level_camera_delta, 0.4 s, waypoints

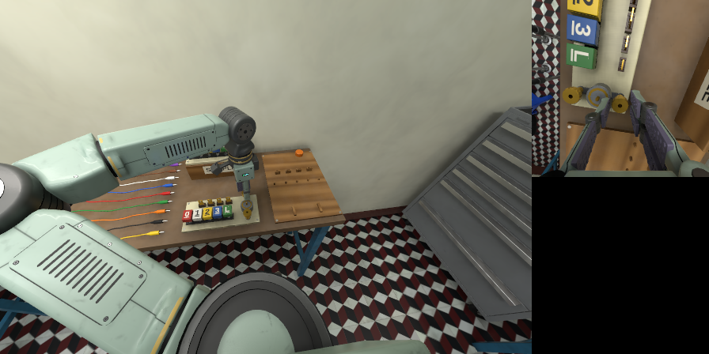R -69 465 371, -1 100 0, -32 -1 95, 32. Base. Head -7 47. Camera 516, 0 73 68, 100 0 0

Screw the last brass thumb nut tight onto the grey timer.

R500499500500482500500 B500500500 E500499
